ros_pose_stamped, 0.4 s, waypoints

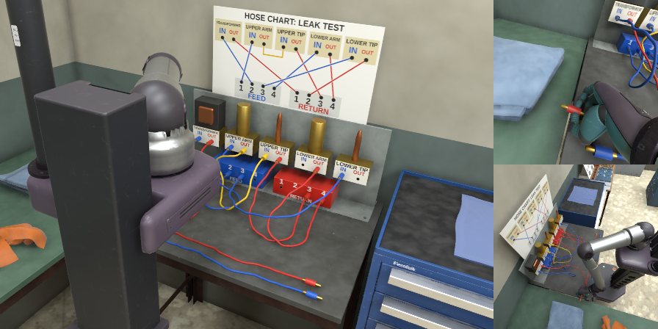R 315 376 -3, 4 44 -90, 99 -11 -1, 2, tips 18 34 106, 19 58 108, 7 45 63, -10 42 56, -22 41 51. Base. Camera -553 -469 802, 80 36 -47, 44 -90 5
pose: {position: {x: 0.3148, y: 0.3762, z: -0.0028}, orientation: {x: -0.725, y: -0.650, z: -0.167, w: 0.154}}
gripper: {position: 0.0025}
thumb: {thumb_x: 0.0180, thumb_y: 0.0337, thumb_z: 0.1058}
index: {index_x: 0.0187, index_y: 0.0578, index_z: 0.1076}
middle: {middle_x: 0.0067, middle_y: 0.0445, middle_z: 0.0632}
ring: {ring_x: -0.0097, ring_y: 0.0419, ring_z: 0.0565}
little: {little_x: -0.0216, little_y: 0.0410, little_z: 0.0514}
base: {forward: 0.0000, left: 0.0000, turn_left: 0.000}

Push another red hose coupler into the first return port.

pose: {position: {x: 0.3384, y: 0.3762, z: 0.0702}, orientation: {x: -0.738, y: -0.636, z: -0.171, w: 0.149}}
gripper: {position: 0.0000}
thumb: {thumb_x: 0.0201, thumb_y: 0.0511, thumb_z: 0.0961}
index: {index_x: 0.0225, index_y: 0.0407, index_z: 0.0969}
middle: {middle_x: 0.0067, middle_y: 0.0445, middle_z: 0.0631}
ring: {ring_x: -0.0107, ring_y: 0.0428, ring_z: 0.0556}
little: {little_x: -0.0213, little_y: 0.0415, little_z: 0.0509}
base: {forward: 0.0003, left: 0.0000, turn_left: 0.000}
